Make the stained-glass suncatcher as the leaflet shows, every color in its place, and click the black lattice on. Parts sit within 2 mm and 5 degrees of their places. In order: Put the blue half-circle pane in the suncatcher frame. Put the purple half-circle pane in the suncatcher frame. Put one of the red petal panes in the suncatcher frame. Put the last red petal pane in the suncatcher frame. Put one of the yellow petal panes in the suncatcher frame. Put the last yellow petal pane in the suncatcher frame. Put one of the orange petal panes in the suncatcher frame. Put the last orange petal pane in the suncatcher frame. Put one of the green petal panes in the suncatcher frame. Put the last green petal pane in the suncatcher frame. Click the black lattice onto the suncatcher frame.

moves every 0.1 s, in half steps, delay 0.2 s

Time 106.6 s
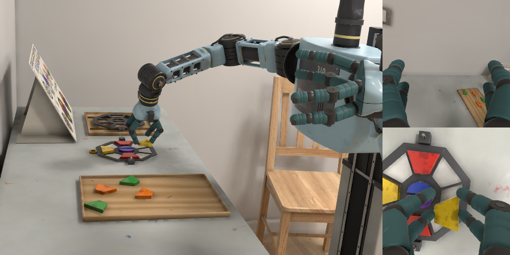C516 R468634667490594531594499533027t519478630i519522630m481526631r481474631e536561688 L545540452402507520517466593112t519566631i519434631m481434631r481566631e612605469

R502502505502504501500
hold
hold
hold
R503498499
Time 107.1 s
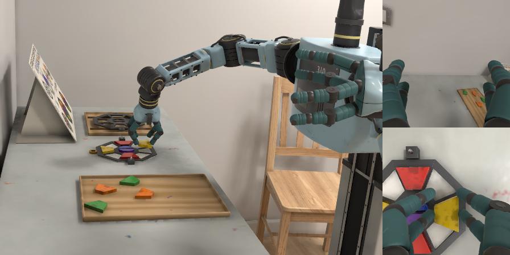C516 R468636670491594533596500526027t519478630i519522630m481526631r481474631e536562688 L545540452402507520517466593112t519566631i519434631m481434631r481566631e612605469

hold
R503500499
R505508498
R505516498
R505520498
R504518500
R503514499t500498501i500502501m500498500r500502500
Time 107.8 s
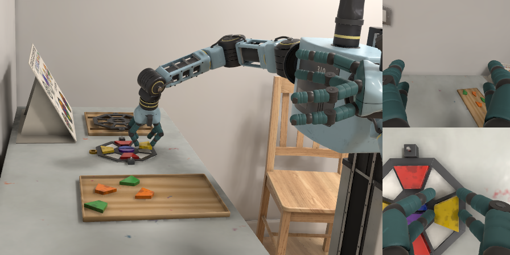C516 R468638669491594534596500526027t519478630i519522630m481526631r481474631e536562688 L545540452402507520517466593112t519566631i519434631m481434631r481566631e612605469

R503508499t500495501i500505501m500501500r500499500
Rt500494500i500507501m500503500r500497500
Rt500495500r500497500
Rm500503500r500497500
hold
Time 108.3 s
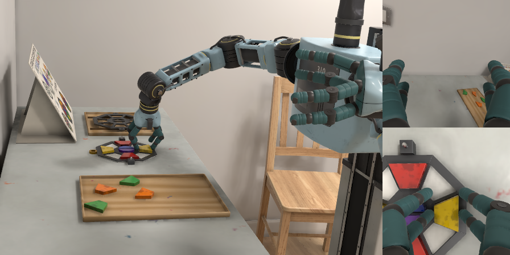C516 R469639669491594533596500527039t519472631i519527631m481528631r481472631e536563688 L545540452402507520517466593112t519566631i519434631m481434631r481566631e612605469

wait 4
R501500498
Rr500498501
hold
Rm500501501
Rm500500501
Rm500499500
hold
R502490501
R502476501t500498500i500503500m500502500r500495500
R502462487500504500500r500495500
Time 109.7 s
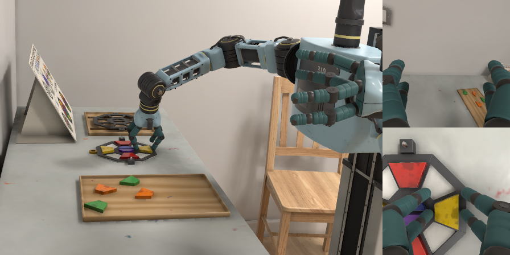C516 R469639669491594533596500527041t519471631i519528631m481529631r481472631e536563688 L545540452402507520517466593112t519566631i519434631m481434631r481566631e612605469

R507456468500508500500t500498500r500498500e489486495
R512460437500514500500r500501500
R514466406500518500500
R516474383498520499500
R517478372498520499500
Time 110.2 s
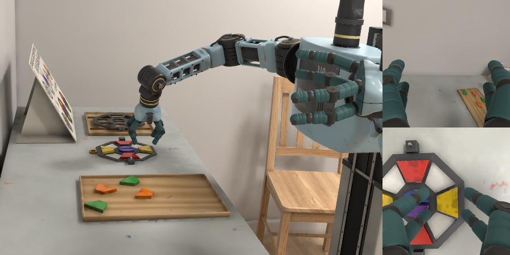C516 R469632663492594534598501522046t519469631i519531631m481531631r481468631e533561686 L545540452402507520517466593112t519566631i519434631m481434631r481566631e612605469

R517484368498520499500
R519488369500520500500
R520492367500518500500
R518494366500518500500e438508419
R518496366498518499500e439508411
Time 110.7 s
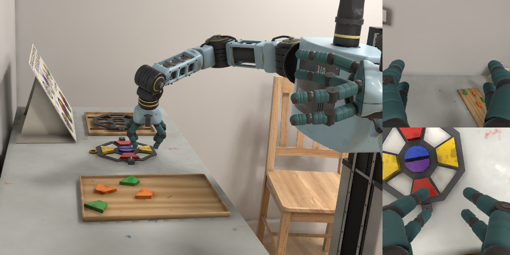C516 R473629637497594534600501508046t519469631i519531631m481531631r481469632e521563675 L545540452402507520517466593112t519566631i519434631m481434631r481566631e612605469

R517498368498518499500
R519500369498518499500
R519502369500518500500
R520506367500518500500
R519510369500520500500
